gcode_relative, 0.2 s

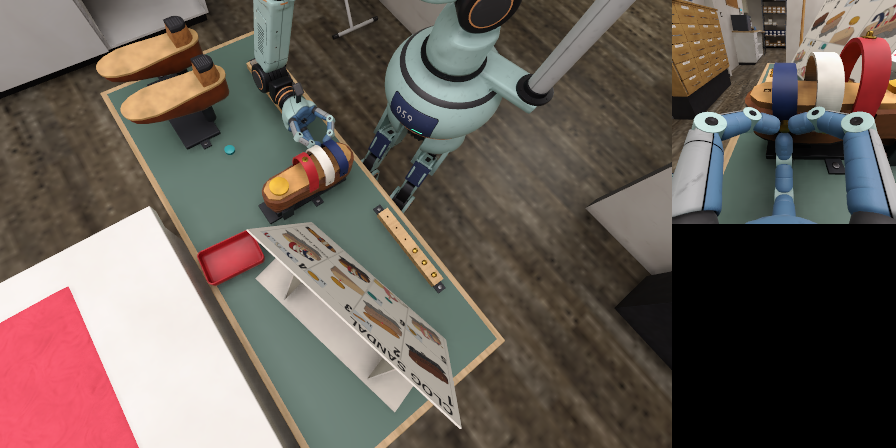R 357 -97 81, 24 97 -7, 84 -24 -49, 11, tips 0 -13 132, 12 7 132, -11 7 132. Base. Camera 708 184 746, -31 -17 -94, -65 75 7

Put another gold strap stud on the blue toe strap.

G91 G1 X0.0 Y0.0 Z0.0 A0.0 B0.0 C0.0 S14.5
M100 (index) 1.0 0.3 0.0
